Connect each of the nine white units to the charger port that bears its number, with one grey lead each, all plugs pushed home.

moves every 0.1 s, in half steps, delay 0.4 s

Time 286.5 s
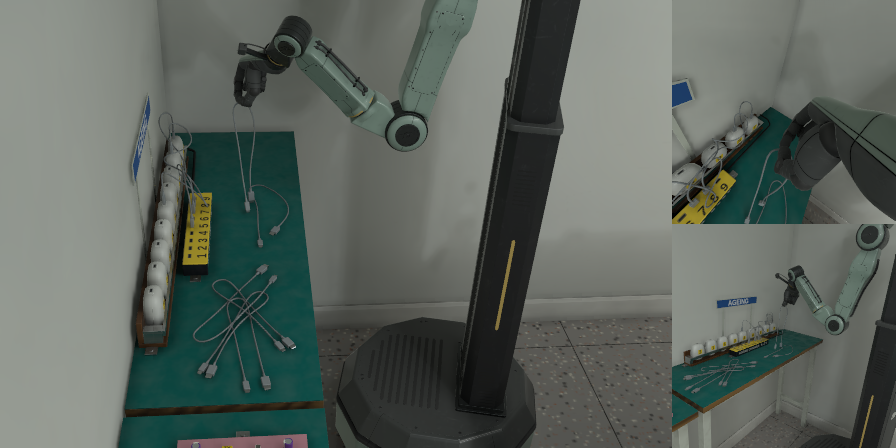C534 R450714701469595493469497595000t523548629i526563632m508554576r487552568e550713678

R475568594503504495500
R476574590501502496500
R476578588501502496500
R477582584501502496500
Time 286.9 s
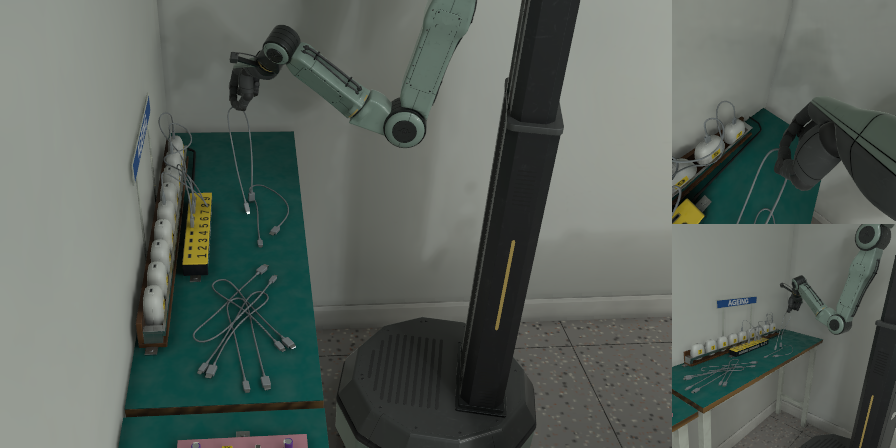C534 R445727720472596495470497595000t523548629i526563632m508554576r487552568e550713683

R478586578501502496500
R480590573502502498500
R481592569502502498500
R484586563502502498500
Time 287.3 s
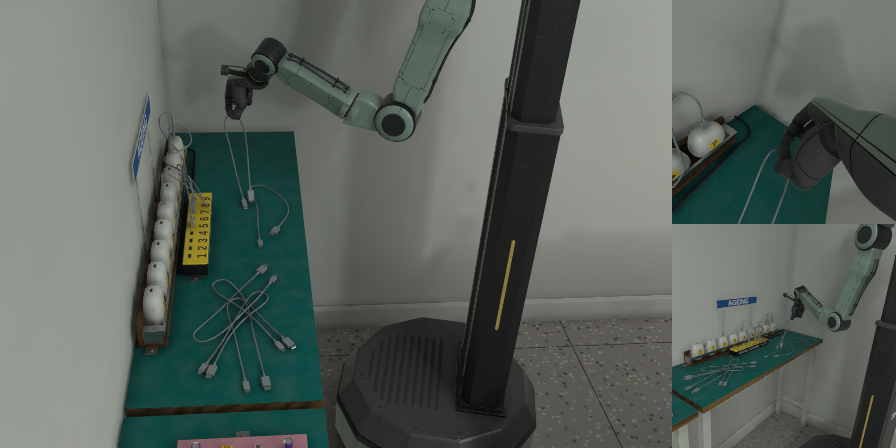C534 R440744740477597495471498596000t523548629i526563632m508554576r487552568e545711688

R485576553
R489558538502502500500
R493536525
R498516512t501510494i501491493m500500503r500498502
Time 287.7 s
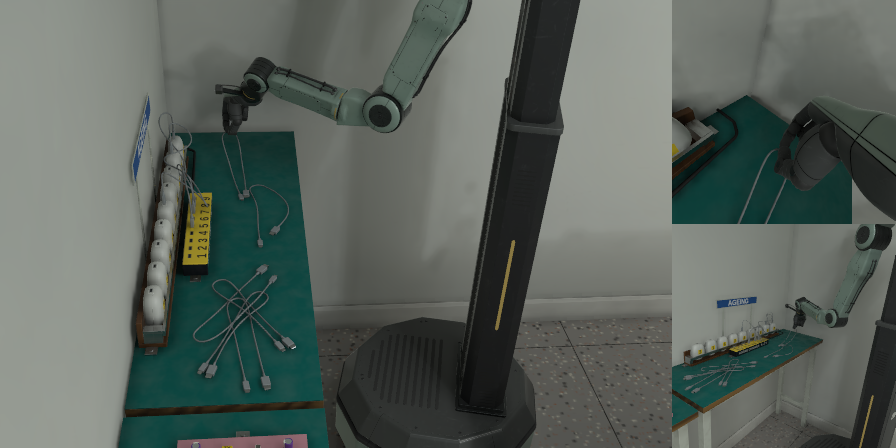C534 R435767757480598495473499596000t523548629i526563632m508554576r487552568e538708694

R501504504t500499498i499502497m500498508r500497508
Rt500492500i499510499m499500508r500498507
Rt500491500i499511500m500500505r500498508
Ri499508501m500500503r500499506
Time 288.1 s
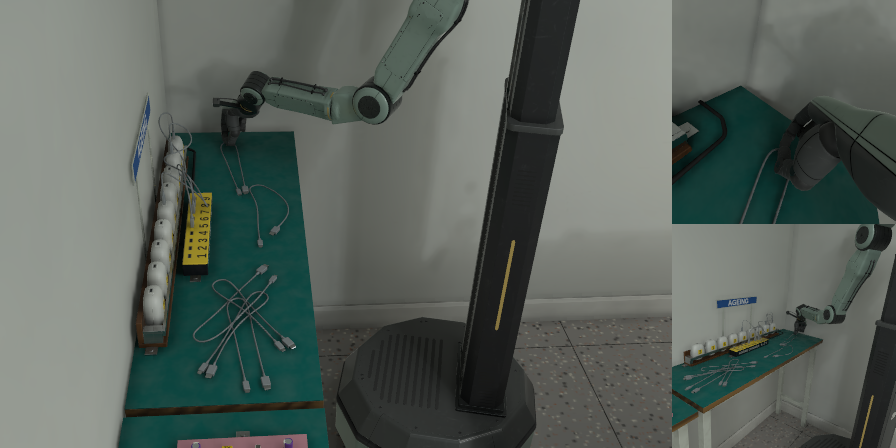C534 R434774761480598496473499596000t522548629i525563632m508554577r487552568e534706698

Rm500500503
Rm500500505
Ri500499500m500500503
R500492500m500500502
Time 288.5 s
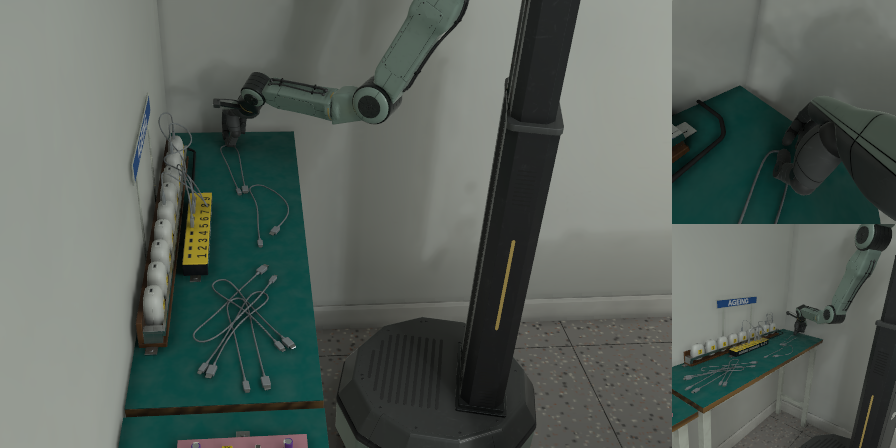C534 R434774761480598496473498596004t522540629i524574631m508553585r487548579e534706697

R500484500
R500474500
R500468500
R500478500
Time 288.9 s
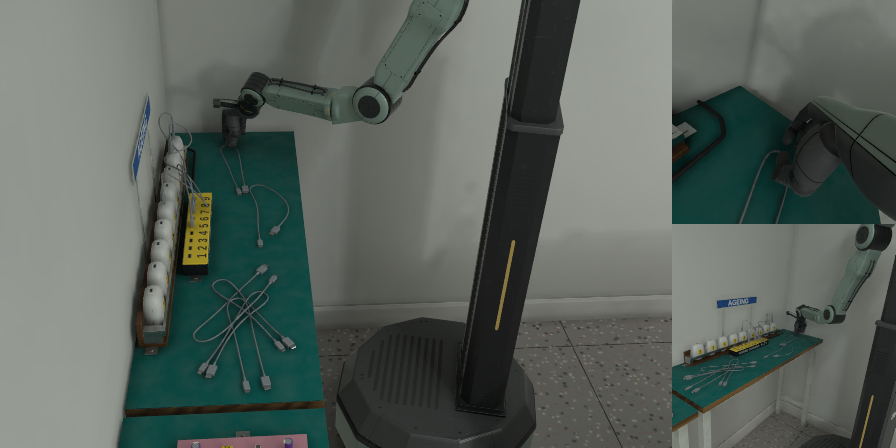C534 R434773761480598496473498596005t522539629i524573631m508553589r487548580e534706697

hold
hold
hold
hold
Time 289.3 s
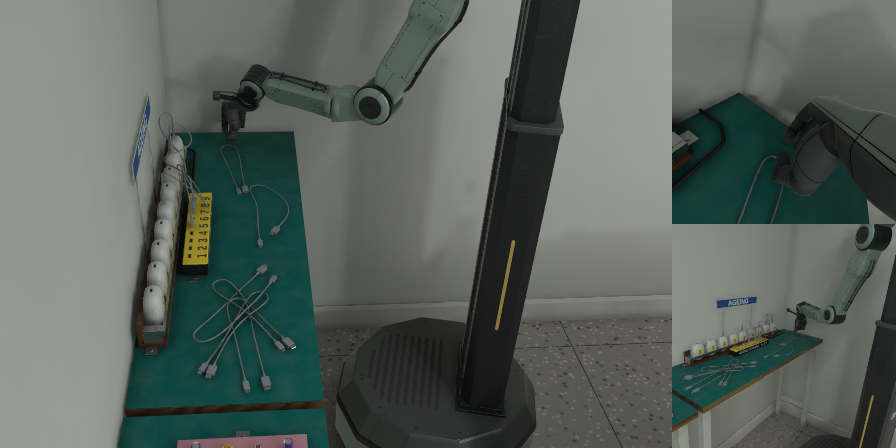C534 R434768761480598496473498596005t522539629i524573631m508553589r487548580e535706697

R503490490500490500500
R509478475498480500500
R518468443496470503500
R525462414494462503500
R529464401494462503500
R529466399496464503500
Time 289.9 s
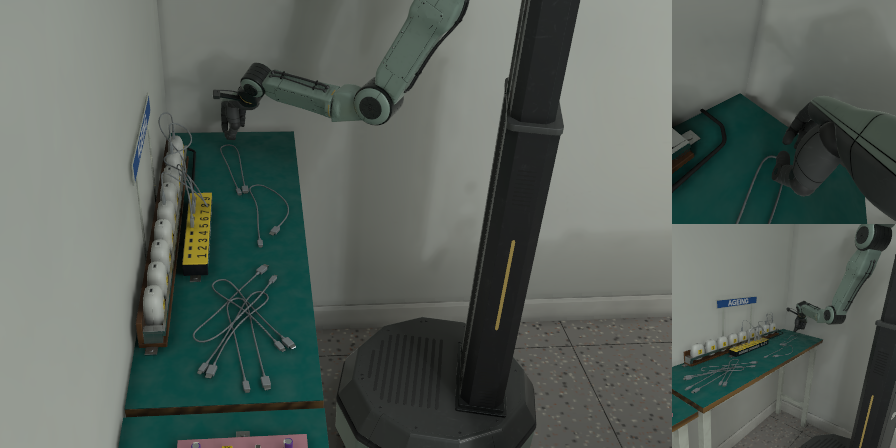C534 R434766760480598495468498595004t522539629i524573631m508553589r487548580e537708696

R528470397496464501500
R528472395494466501500
R528474395494466501500
R528476395494466501500
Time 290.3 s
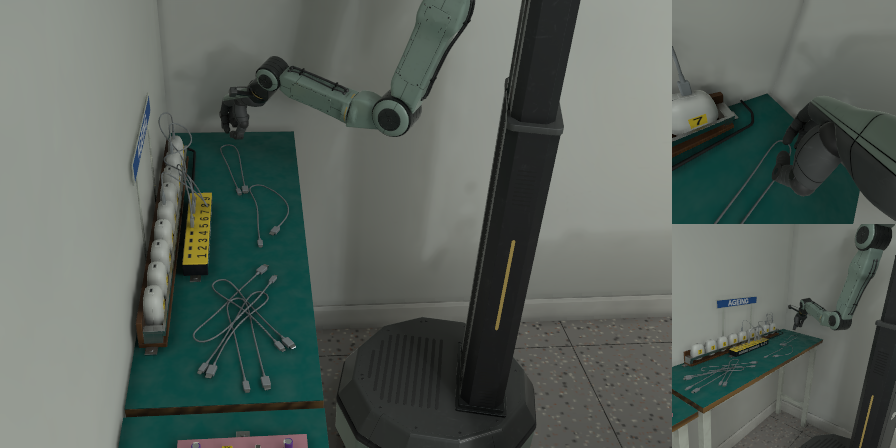C534 R440758741480597487444500583004t522539629i524573631m508553589r487548580e551713688

R528476395494468501500
R528476395494468501500
R528478393494466501500
R528480393492466501500
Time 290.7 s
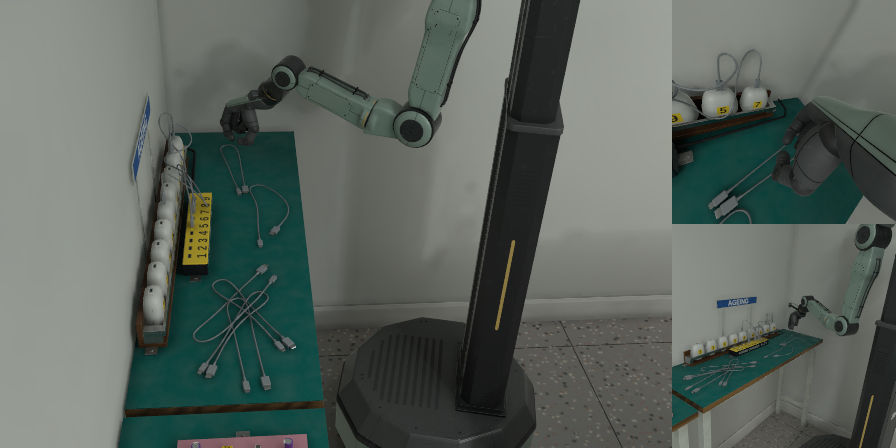C534 R447751714484597479423501563004t522539629i524573631m508553589r487548580e562715682

R528482393492468501500
R528484393494466501500
R528484391494466501500
R528486393494464501500
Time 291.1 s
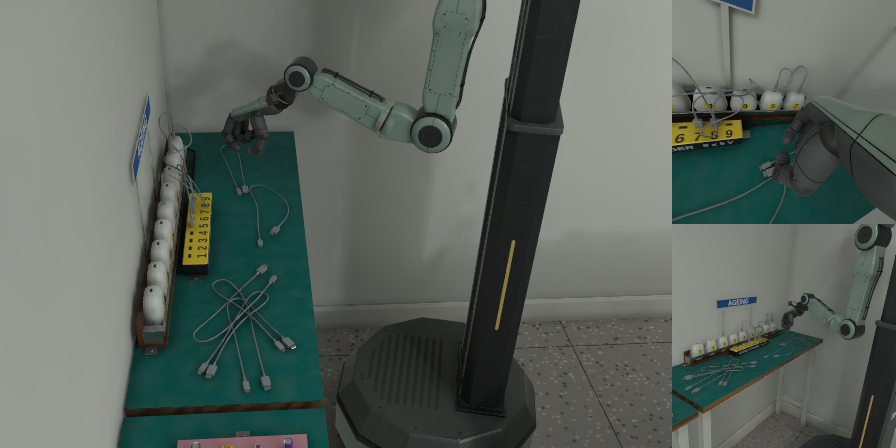C534 R454746691489596473409501542004t522539629i524573631m508553589r487548580e570715679

R528492393494462501500
R526500395492462501500
R517508421492466501500
R510512452494474501500
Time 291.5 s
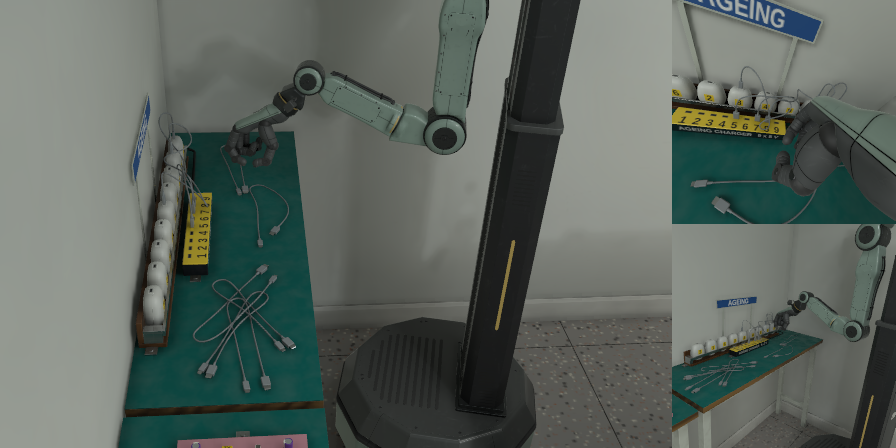C534 R459742670494595469402501521004t522539629i524573631m508553589r487548580e575715679

R503508479496486501500
hold
R500502500
hold
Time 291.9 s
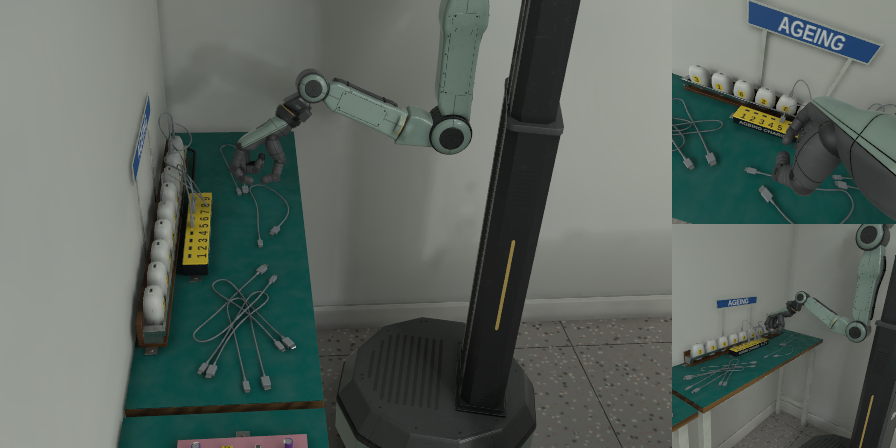C534 R465743650502594465400500495004t522539629i524573631m508553589r487548580e576715679

hold
hold
R500500498
hold
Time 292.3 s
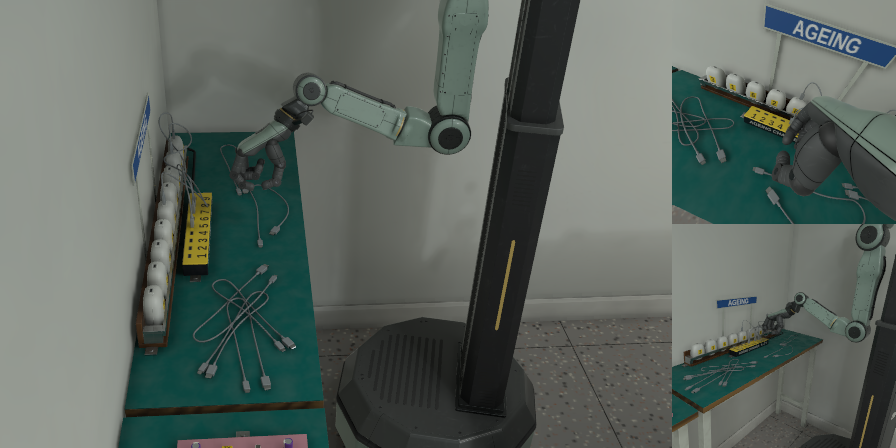C534 R465743649503593464400500491004t522539629i524573631m508553589r487548580e575715679

hold
hold
R500506500
R500518500e500516500
R500532500e500534500
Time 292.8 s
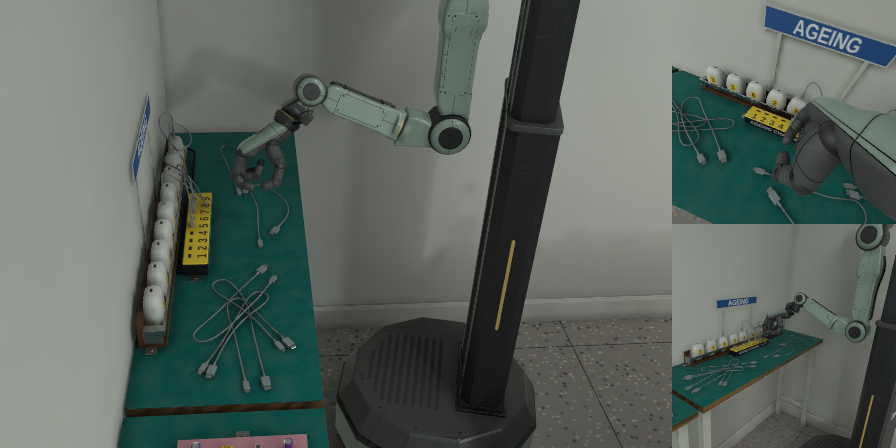C534 R465743649503593464400500491004t522539629i524573631m508553589r487548580e575715679

R500544500e502542500
R500548500e502540500
R500544500e502540500
R500538500e500540500
R500538500e500540500
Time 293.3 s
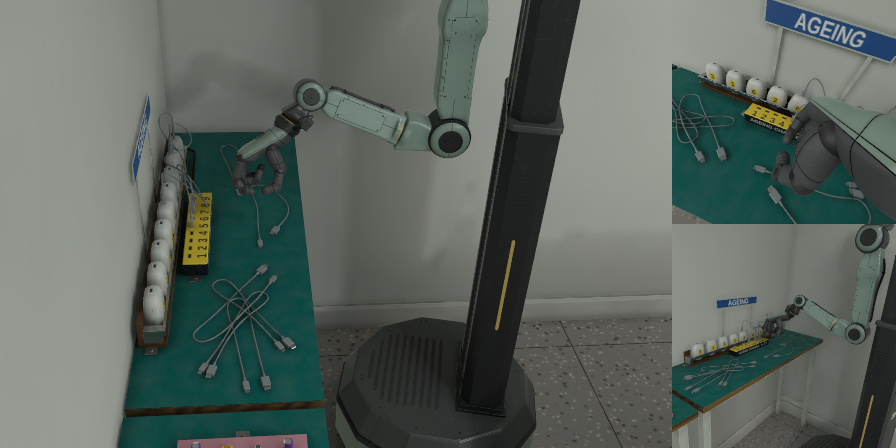C534 R465750649503593464400500491004t522539629i524573631m508553589r487548580e576721679

R500538500e500540500
R500528500e496540501
Re496524501
hold
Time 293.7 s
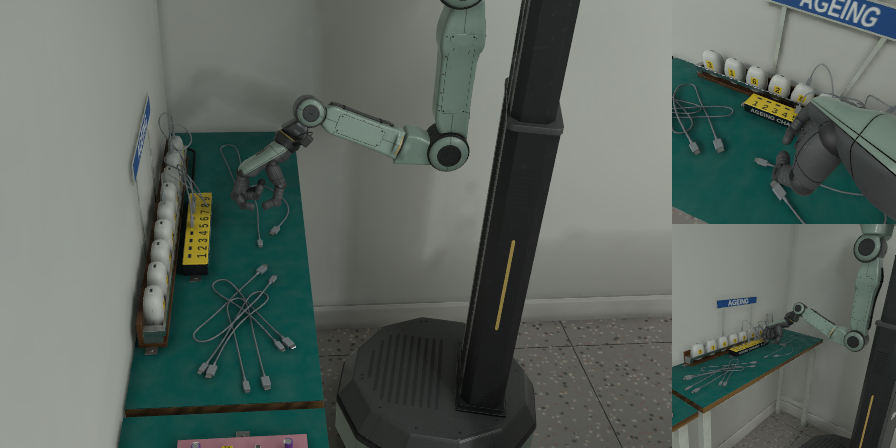C534 R465760649503593464400500491004t522539629i524573631m508553589r487548580e576730679

hold
hold
hold
R500512500
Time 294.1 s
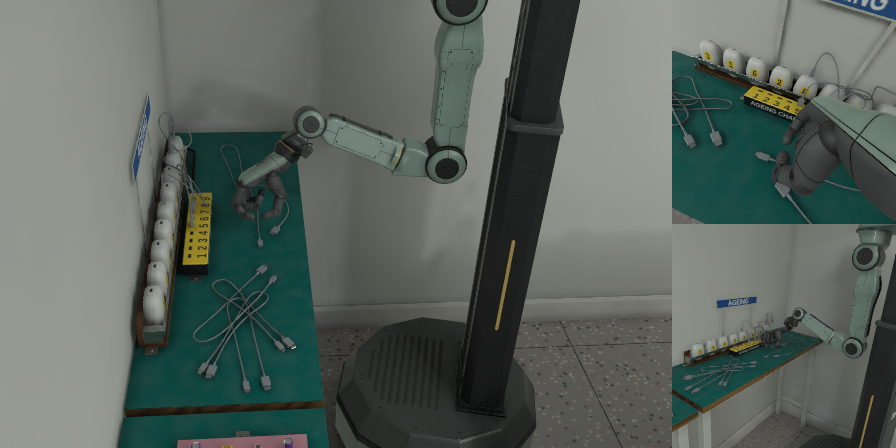C534 R465763649503593464400500491004t522539629i524573631m508553589r487548580e575735679

R500520500
R500520500
R500516500
R500512500
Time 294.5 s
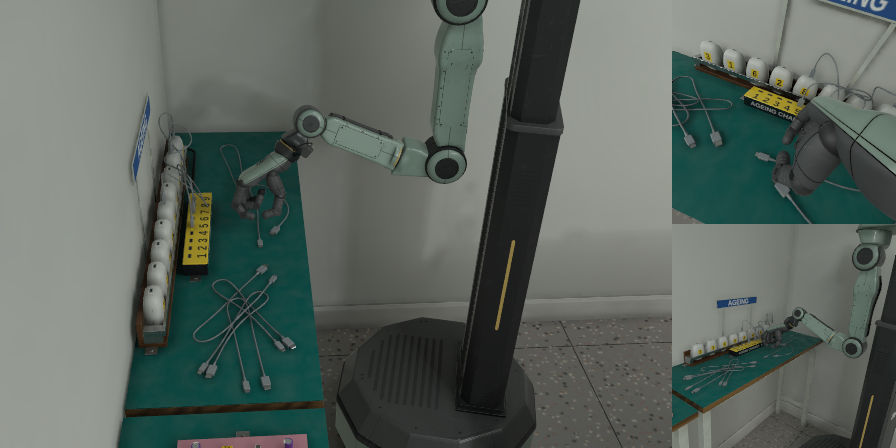C534 R465765649503593464400500491004t522539629i524573631m508553589r487548580e576735679

R500508500
hold
hold
hold
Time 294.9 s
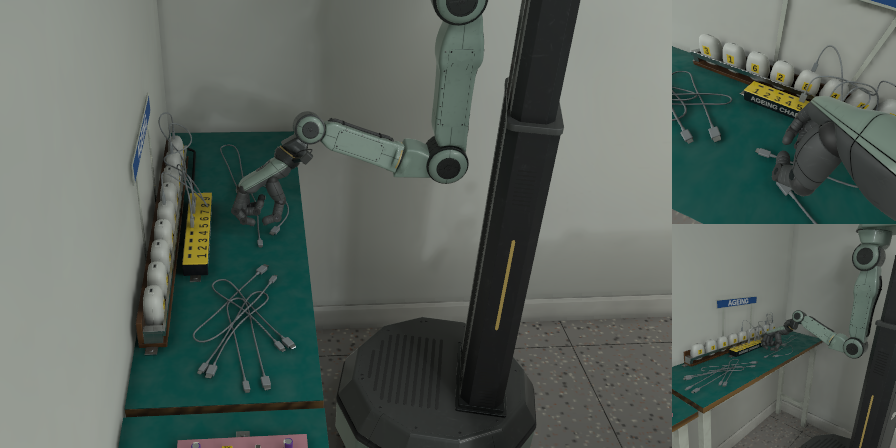C534 R465768649504593464400500491004t522539629i524573631m508553589r487548580e577735679

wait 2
R499510496500492500500
R497520492500486500500
R497526490
R499528492
R503524494
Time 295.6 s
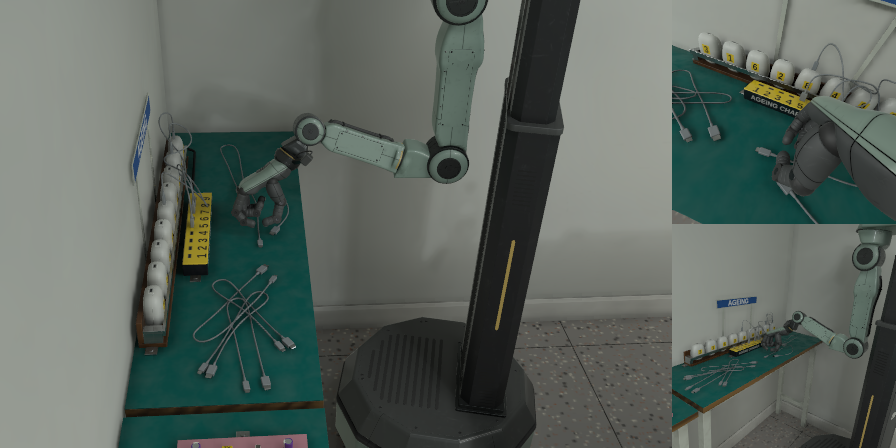C534 R465770648504593464401500488004t522539629i524573631m508553589r487548580e576735679

R503516495
R502508498
hold
hold
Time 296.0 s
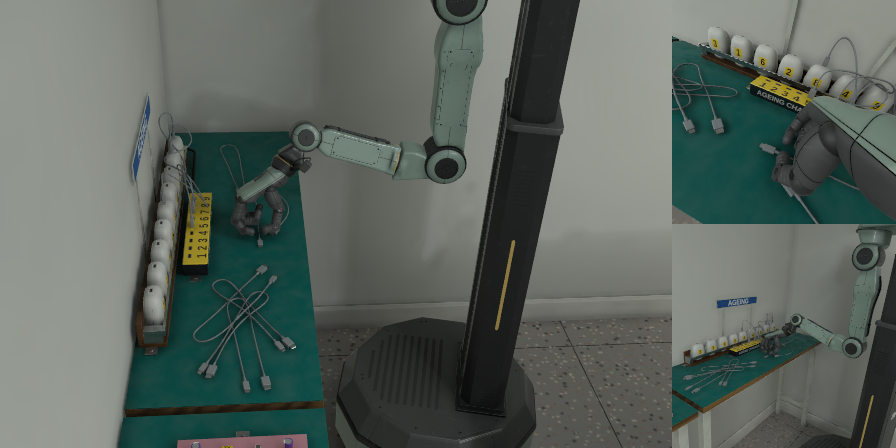C534 R465775646506593465401500485004t522539629i524573631m508553589r487548580e576735679

Rt500501500i500498500
Rt500505500i500495500
hold
Rt500504500i501495500
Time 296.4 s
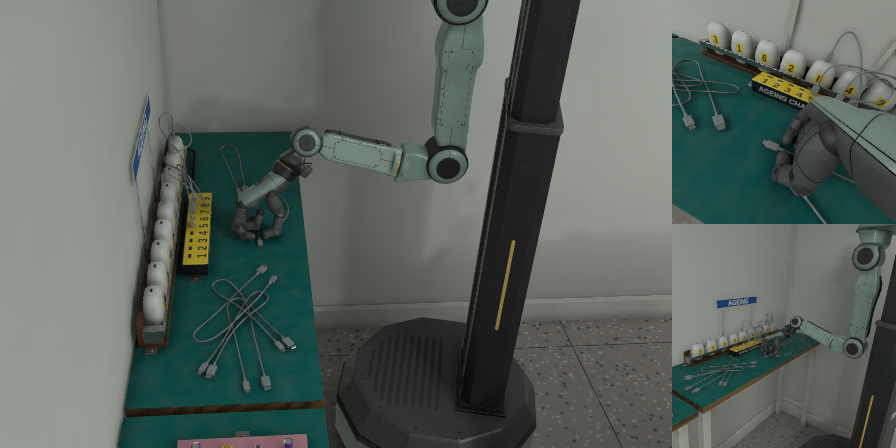C534 R465776646506593465401500485004t522539629i524573631m508553589r487548580e576735679

Rt500503500i501495500
Rt500503500i501495500
R500500500500498500500t499504500i500496500
Rt500504500
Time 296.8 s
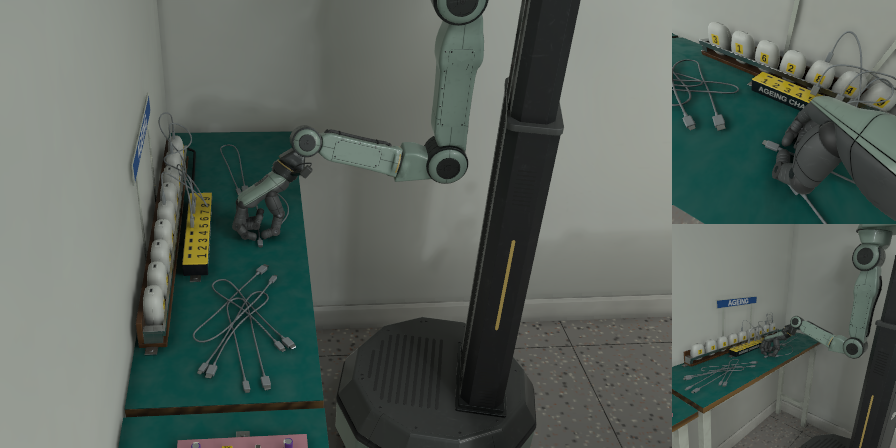C534 R465776646506593465401500485000t523543629i524569631m508553589r487548580e576735679

Rt500500499i500499499
R498496500t501502498i501496497m500500499r500500499
R498492502t501506496i502493495m500499496r500500496
R499484506t501509496i502491495
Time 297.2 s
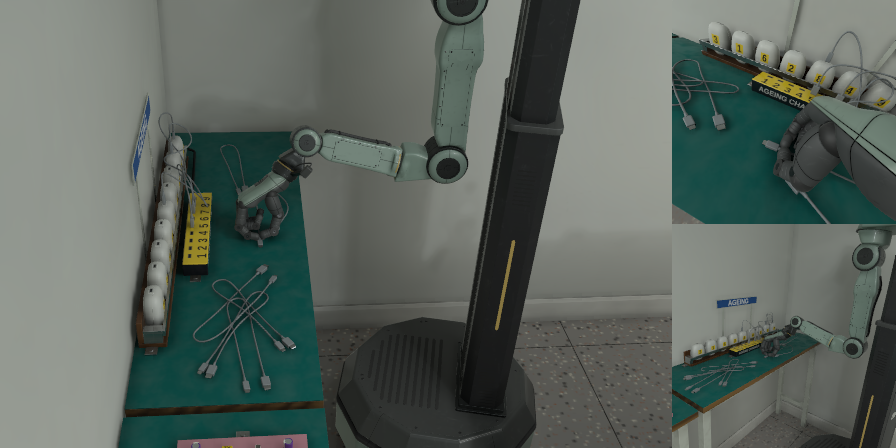C534 R465776646506593465401500484000t522546629i525564631m508553589r487548580e576735679

R499480508t501507496i501493496m500500496r500500496
R499478508i501492496m500500496r500500497
R499480508m500500496r500500497
R499486506m500500496r500500497
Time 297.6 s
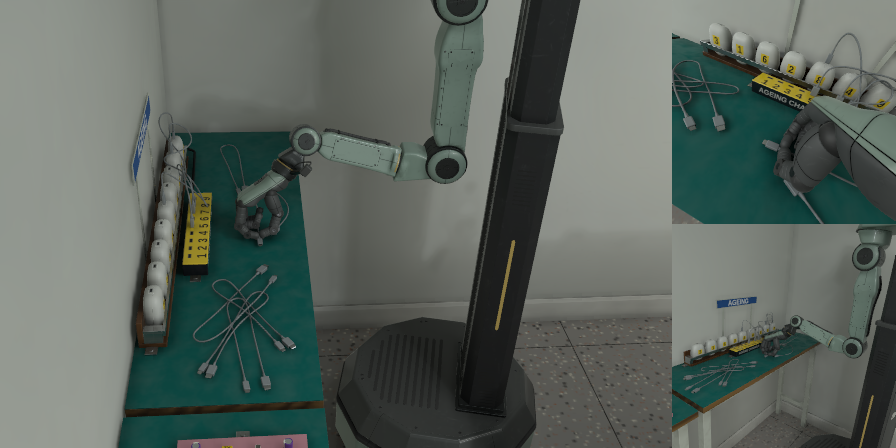C534 R465774647506593465401500484000t523546629i526564631m508552586r487548577e576735679

R499492504m500500496r500501497
R500496502
Rm500501497r500501497
hold
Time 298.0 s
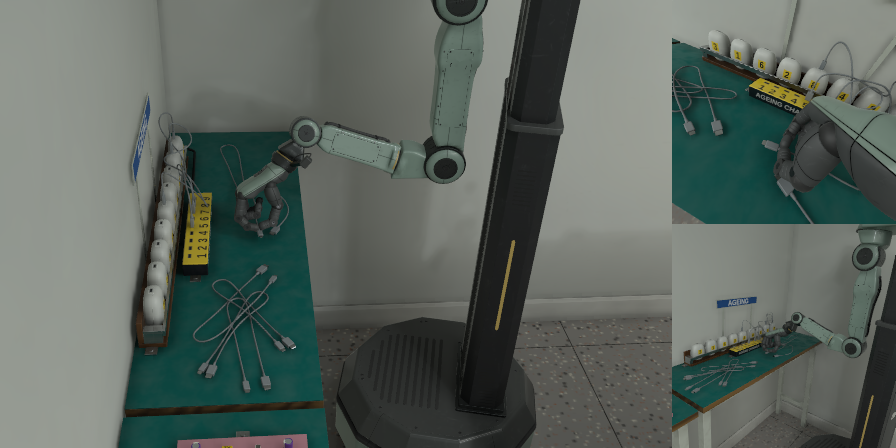C534 R465770648506593465401500484000t523546629i526563631m508552581r487548573e575735679

hold
R498490498505496507500m500501498r500501498
R492478499512488516500
R480464505520480526500
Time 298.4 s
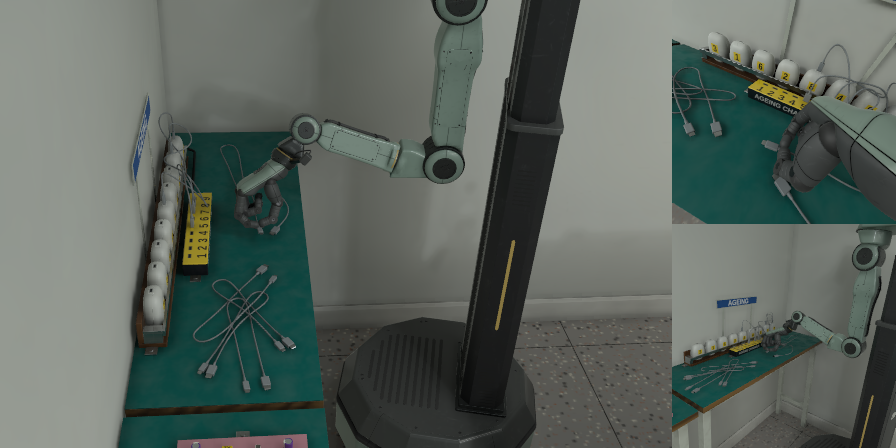C534 R465769649506593465401500484000t523546629i526563631m508553578r487550570e574735679

R467454507525474533500
R455452508527470537500
R449454511527470537500t501508496i501492495r500501500
R447456513527472537500t501509496
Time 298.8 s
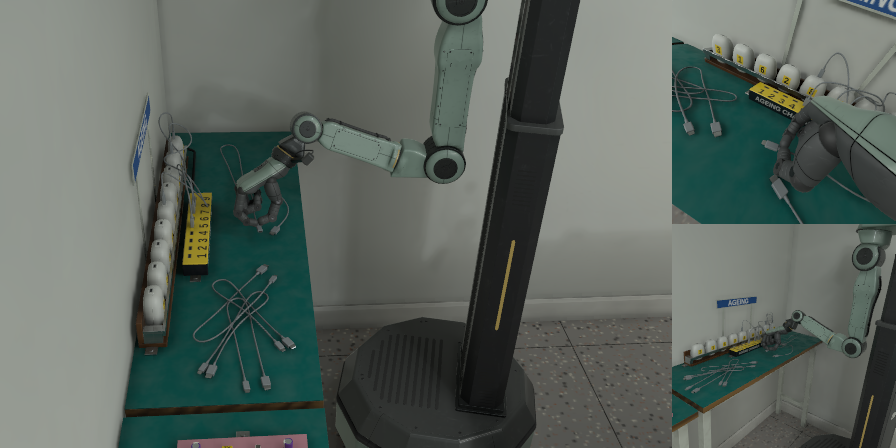C534 R463766649500596471403493478000t523546629i526563631m508554575r487551567e575735679

R447458513527472537500
R445462514527470537500i501491494
R444464516527470537500
R442466516527470539500
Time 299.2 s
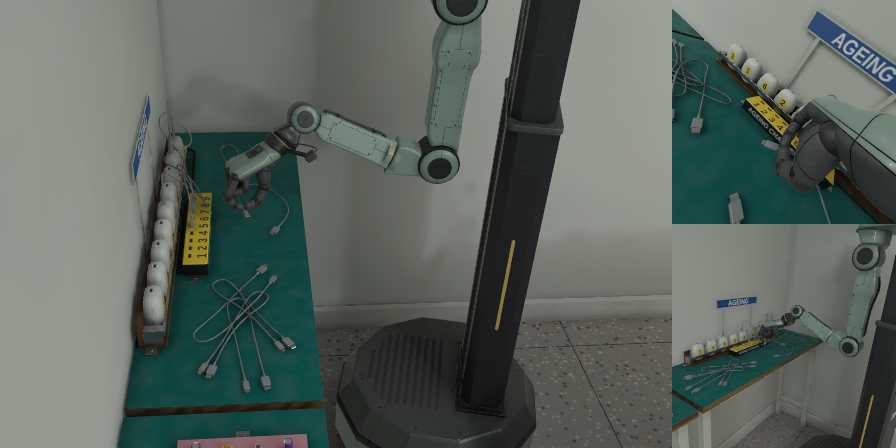C534 R450755652474596491417473450000t523546629i526563631m508554575r487551567e569735679

R444470516527470539500t501508496
R444472516527472537500
R444472516527472537500
R446478518527470537500
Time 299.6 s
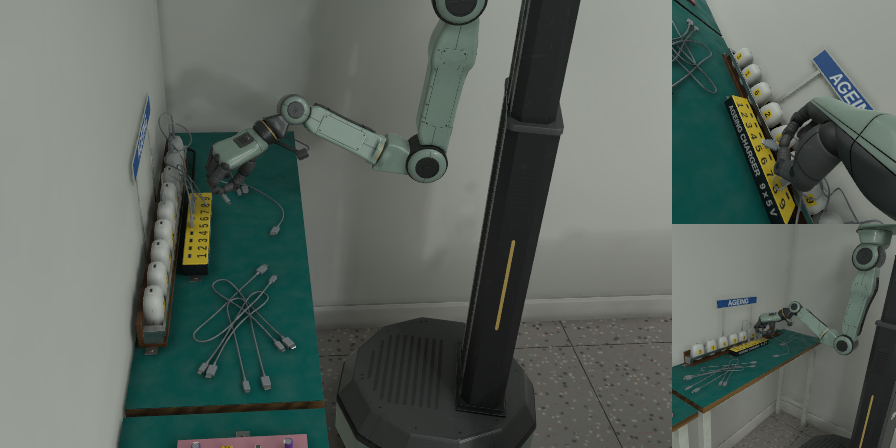C534 R438747656452587501438466430000t523548628i527561630m508554575r487552567e561735679

R446484518527470537500
R450488517527472537500
R454492514525472537500t500504498i498496498m500501498r499501498
R459502514525474535500t500500499i498499500m500501500r500501499
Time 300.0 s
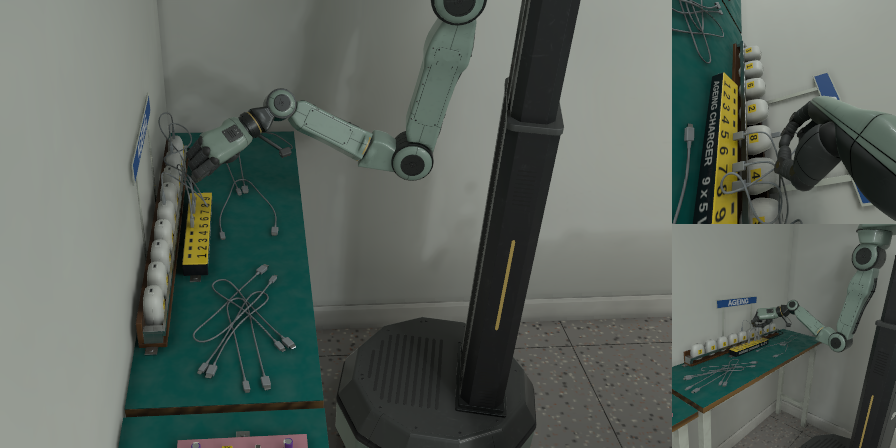C534 R424740659428569504465469411000t523548628i528561630m508554575r487552567e553734680

R465510511525476533500i499500500m500499503r500499502
R477514507517482524500m500498505r500498505
R490514503510488513500i500499499m500499505r500498505
R498508500507494507500t501505498i501495497m500500504
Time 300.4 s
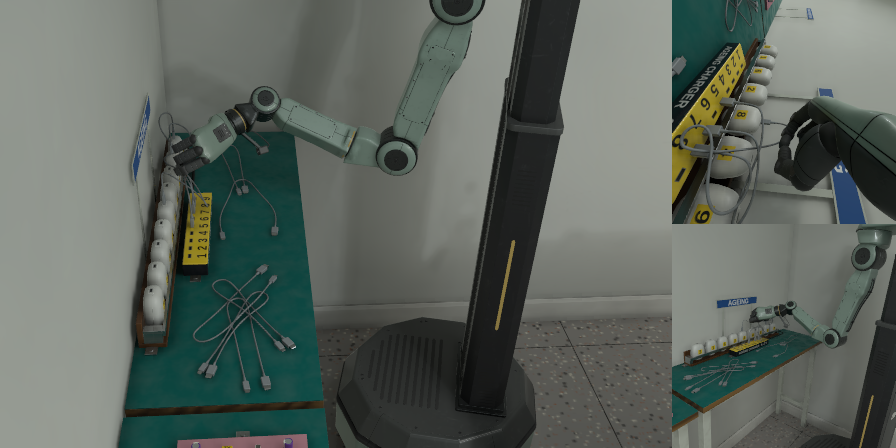C534 R412736663411546498493482402000t522548628i526562630m508555574r486552566e544732683

R500504500505498503500t501508497i501492496m500500501r500500501
Rt501509496i501492495m500500498r500501498
Rm500500497r500501497
R498500500500500500500i502492495m500500497r500501497
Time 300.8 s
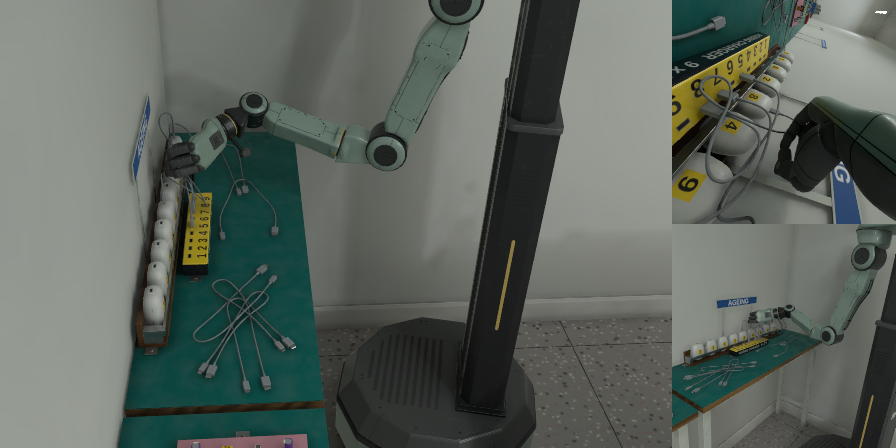C534 R408739664406532491508495400000t522547628i525562630m508553580r486550571e541731684

Rm500501497
R500500500
Rr500500499
hold
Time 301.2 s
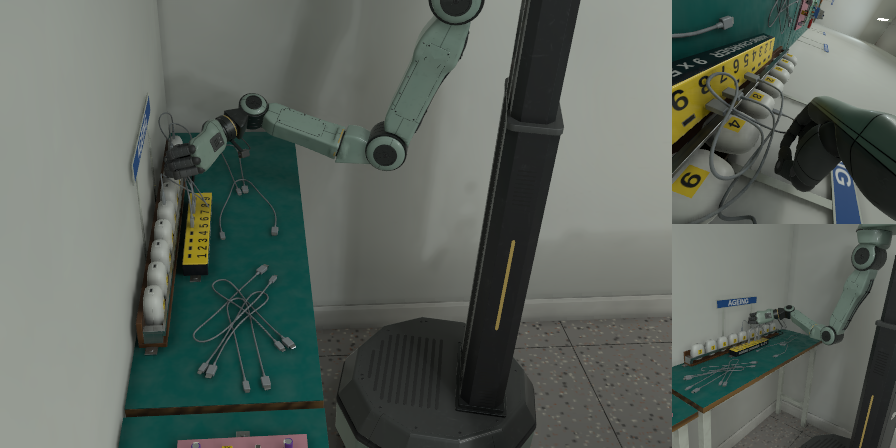C534 R408739664406532491508495400000t522548628i525562630m508553578r486551569e541731684

hold
R504496499495504495500t501506497i500493496m500500501r500500501
R508492499490512487500t501500499i499500498m500499506r500498505
R520490499483520478500t500493501i498508500m500501509r500500508
R534494499476526471500t500491501i498512501m500499511r500498510
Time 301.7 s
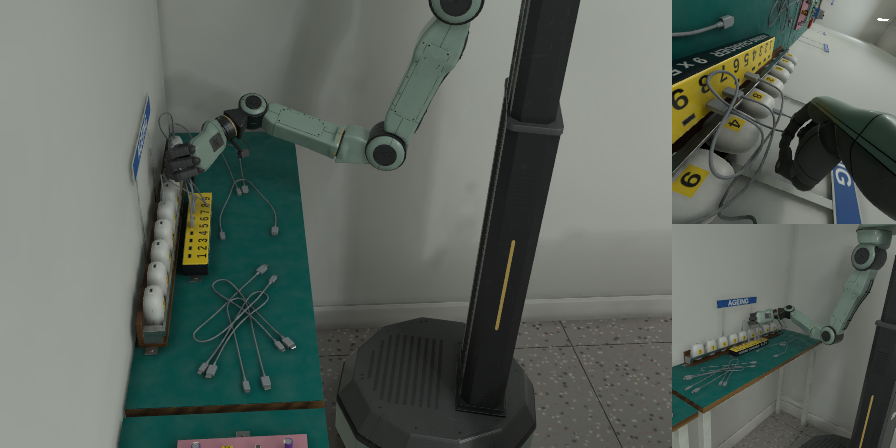C534 R408739664406532491508495400000t522549627i527561630m508554576r486551567e541731684

R546502498473530467500m499499508
R552506499471532466500
R559512500471532464500i499501500
R561518500471532464500r500500501
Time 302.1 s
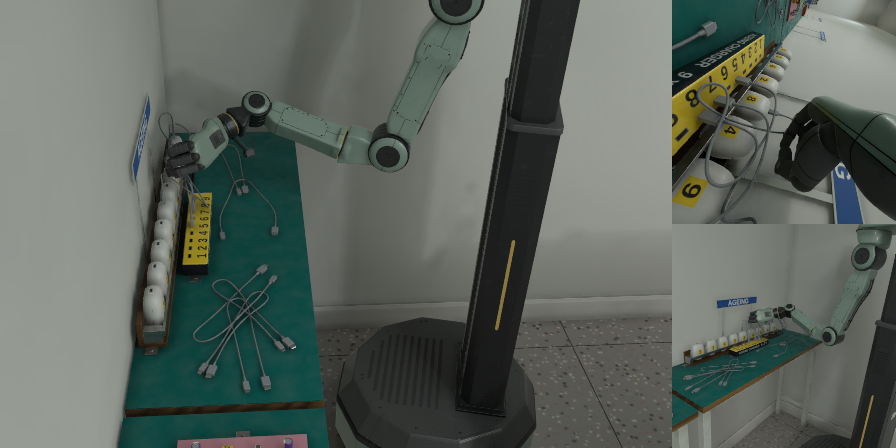C534 R412738664411546499492483402000t522543628i525569630m508554585r486550576e546732683

R563522502471532464500
R563522501471532464500
R565524501471532464500
R565528501471532464500
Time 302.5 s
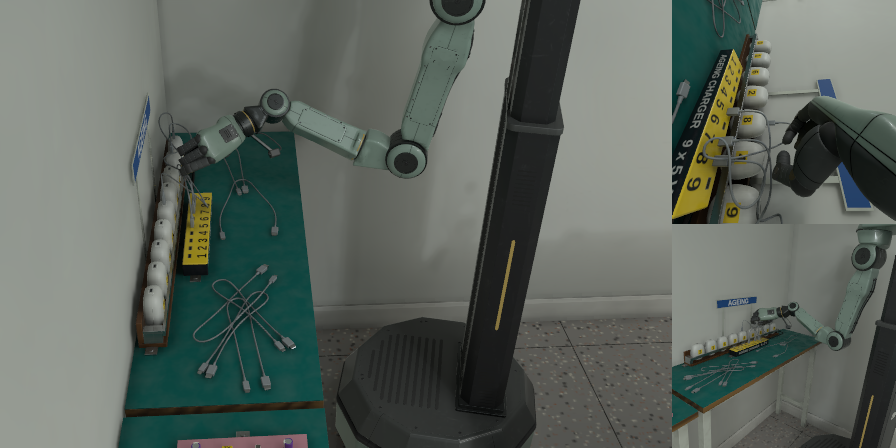C534 R426742664428569506462468413004t522539628i524573631m507553589r486549579e557734680

R565530501471532464500
R565532501471532464500
R565534501471532464500
R563536500471532464500
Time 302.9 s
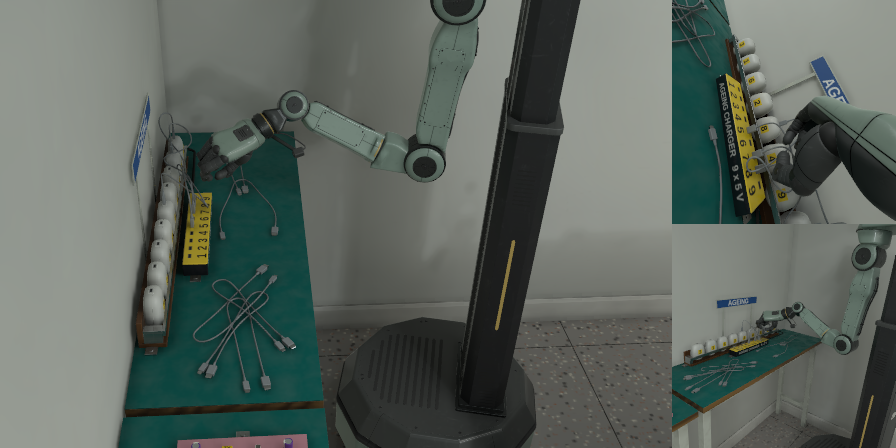C534 R442748665452587503433465434005t522539628i524573631m507553589r486549580e568735679

R561538500471532464500
R559538500471532464500
R552542499471532462500
R546542498473530463500
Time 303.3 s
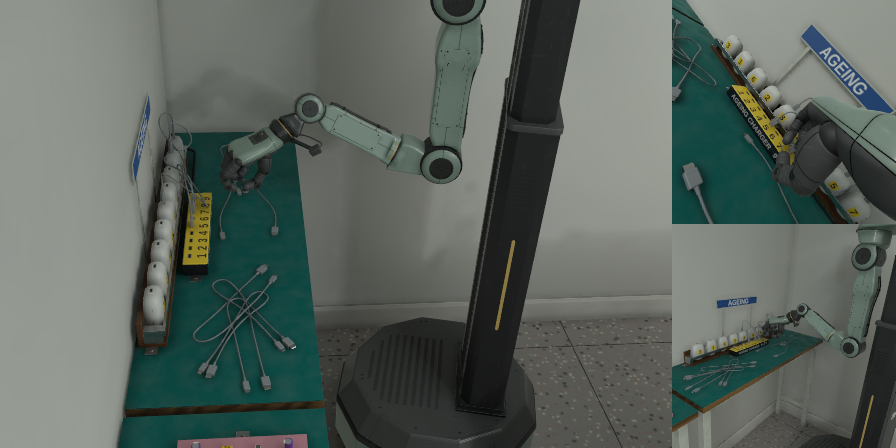C534 R455755664474596493414473458004t522539628i524573631m507552589r486549580e577735678

R530534496480522472500
R514520496488514484500
R506510497493508491500
R502506498497504494500
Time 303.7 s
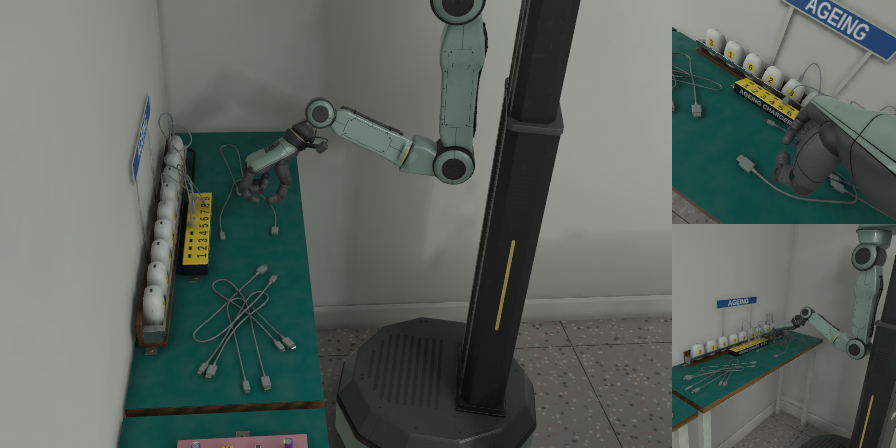C534 R469764663497596474401493485004t522539628i524573631m507553589r486549580e582735677

R500504500
hold
R500500500500500500500
hold
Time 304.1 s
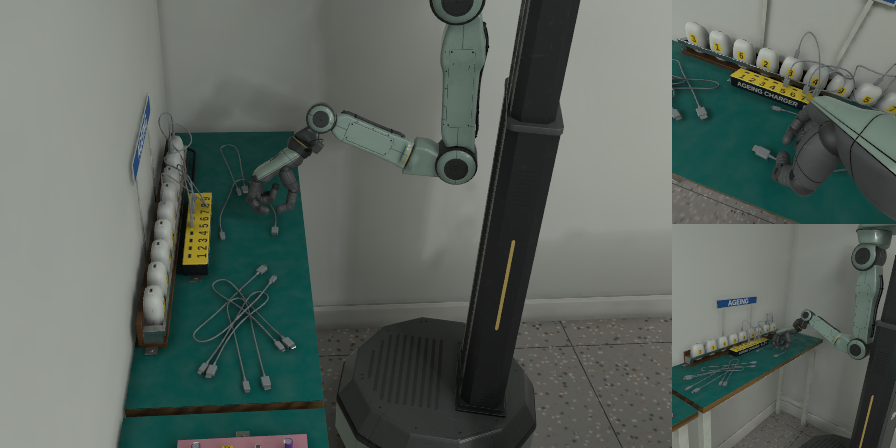C534 R473769662506593465400504496004t522539628i524573631m507552589r486549580e583735677

hold
R503508495500504500500
R505518491498510500500
R505526491
R505530491500502500500
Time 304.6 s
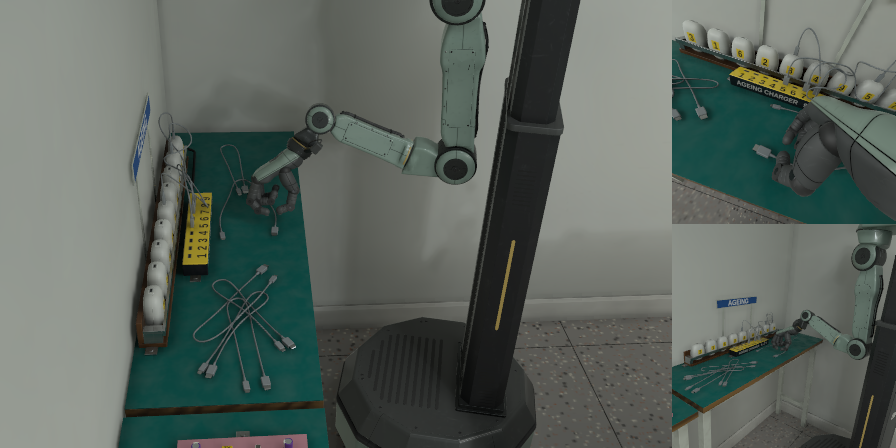C534 R473769662506593465400505496004t522539628i524573631m507552589r486549580e582735677

R503524494
R499514496
R500508498
hold
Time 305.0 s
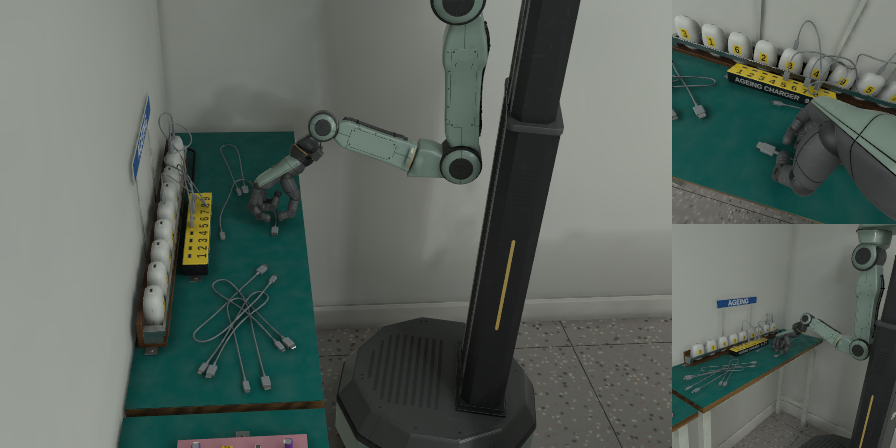C534 R474775660505593464400505500004t522539628i524573631m507552589r486549580e586734678

hold
Rt500502500i500498500
Rt501505500i501495500
Rt500505500
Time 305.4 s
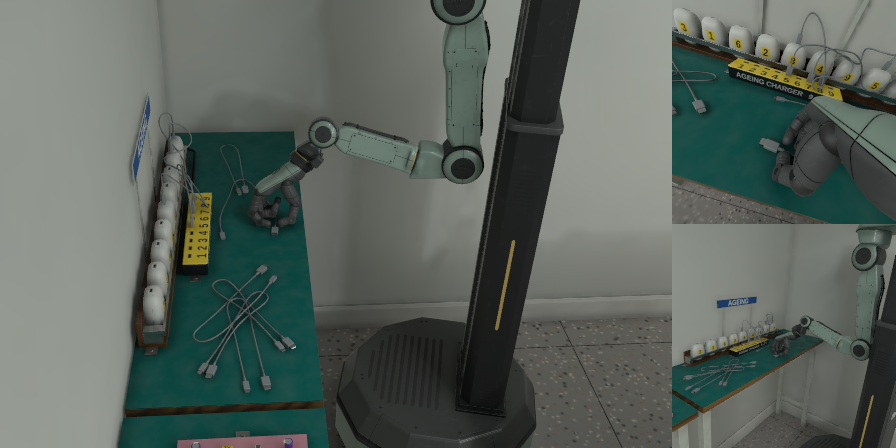C534 R474776660505593464400505500004t522539628i524573631m507552589r486549580e586734678

Ri500495500
Rt500503500i500495500
Rt500503500i500495500
Rt500503500i500495500
Rt500504500i500497500
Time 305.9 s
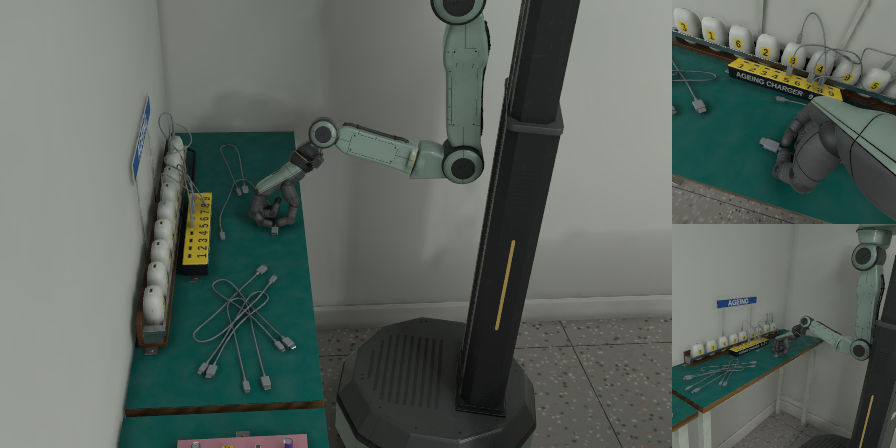C534 R474776660505593464400505500000t522544628i525568631m507552589r486549580e586734678

Rt500499500i500499500
R500496500t501502498i501496497m500500499r500500498
R500490502m501500497r500500497
R499484506t501504498i501496498m501500496r500500496
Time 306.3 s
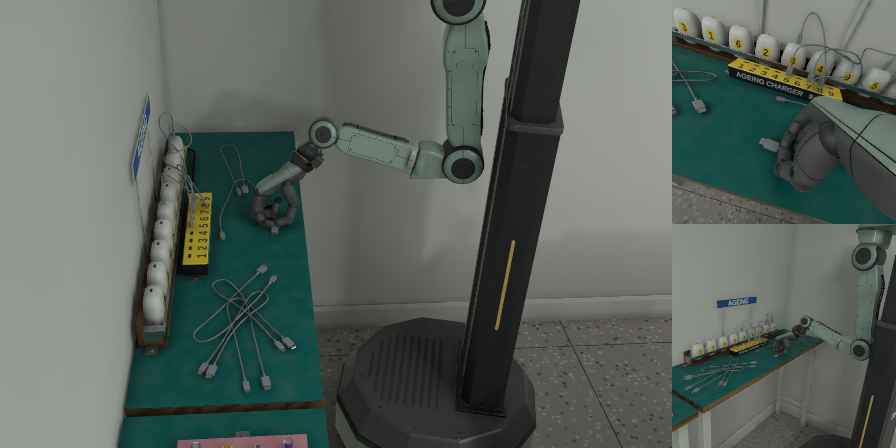C534 R474776660505593464400505500000t522547629i525564631m507552589r486549580e586734678

R497480508t501505498i501495498m500500496r500500496
R497478508i500496498m500500496r500500497
R499480508t500504498m500500496r500500497
R501486506i501496498m500500496r500501497
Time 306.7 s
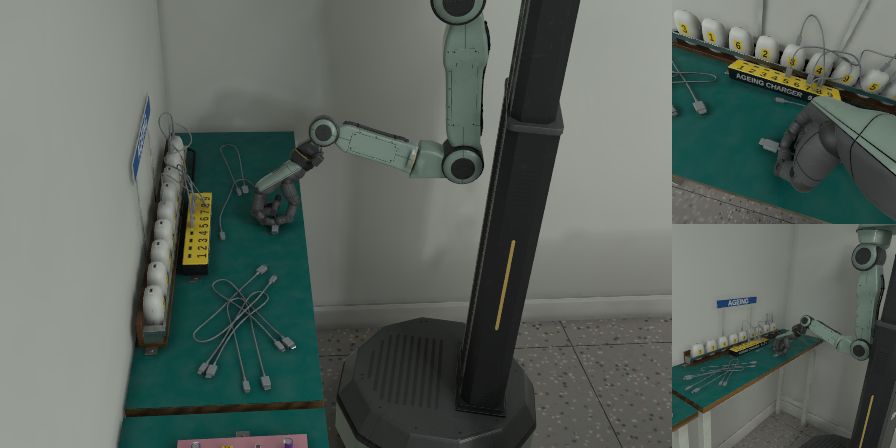C534 R474774660505593464400505500000t522546628i525564631m508552586r486549577e586734677

R500490502m500500496r500501497
hold
Rm500501497r500501497
hold
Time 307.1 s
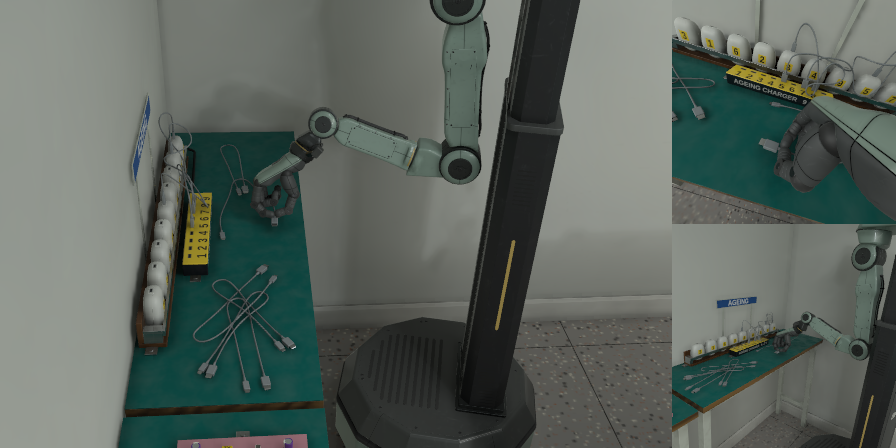C534 R473770662504593464400505500000t522546629i525563631m508553581r486549573e585734677

hold
R498490498507494505500
R493478495514488514500
R482468488521480523500
